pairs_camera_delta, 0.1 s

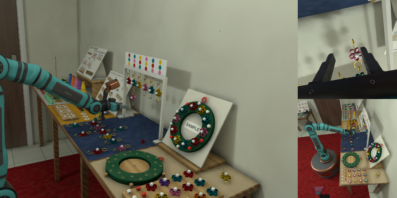R -162 40 1534, 70 1 71, -69 -23 68, 56. Base. Camera 601, 6 -96 -26

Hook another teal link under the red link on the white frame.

position x=-6 y=+22 z=-13 rotation rx=-6.8 ry=-2.8 rz=+7.9 | base forward=+0 left=+0 turn_left=+0.0
